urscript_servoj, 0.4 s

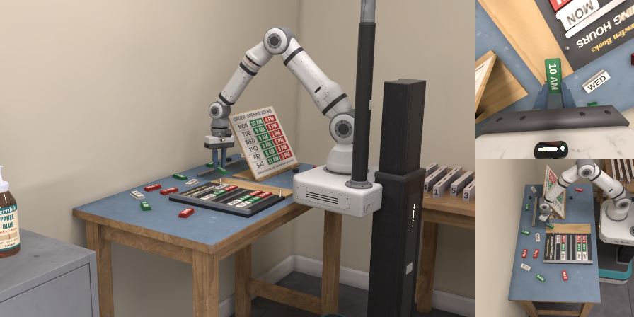R joints -14 37 106 3 37 31, 567 129 71, -1 3 -100, 34 94 2, 23. Torso joints 545. Base. Camera -1015 1860 669, 63 -74 -24, -76 -65 0
servoj([-0.2371, 0.6527, 1.8524, 0.0473, 0.6379, 0.5472])
rq_move(202)
set_torso([0.545])
set_base([0.000, 0.000, 0.0000])

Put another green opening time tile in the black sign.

servoj([-0.2374, 0.5726, 2.0408, 0.1295, 0.5573, 1.1353])
rq_move(255)
set_base([0.000, 0.000, -0.0001])
